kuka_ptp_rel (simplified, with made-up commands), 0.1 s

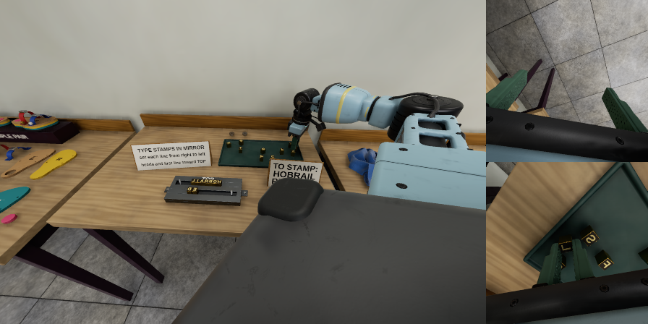R joints 102 97 -84 86 -88 81 166, 345 -677 31, 1 -1 -100, -4 100 -1, 17. L joints 149 55 -87 106 -62 112 -122, 419 285 313, 0 0 -100, 0 100 0, 110. Torso joints 406. Base. Head -52 41. Camera 165 -67 459, 46 -59 -66, -79 -61 0

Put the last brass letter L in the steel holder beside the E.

R: PTP_REL {A1 0.26, A2 0.16, A3 0.79, A4 0.17, A5 -0.10, A6 1.04, A7 0.05}
R: GRIP(0.1)
